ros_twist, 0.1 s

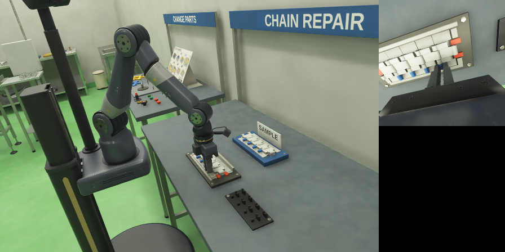R 349 -297 31, 0 0 -100, 0 -100 0, 10. Base. Camera 58 -1118 614, 26 87 -41, 92 -35 -15

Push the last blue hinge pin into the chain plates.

twist: {linear: {x: 0.000, y: 0.000, z: 0.000}, angular: {x: 0.00, y: -0.03, z: 0.00}}
gripper: {position: 0.022}
cmd_vel: {linear: {x: 0.000, y: 0.000}, angular: {z: 0.00}}
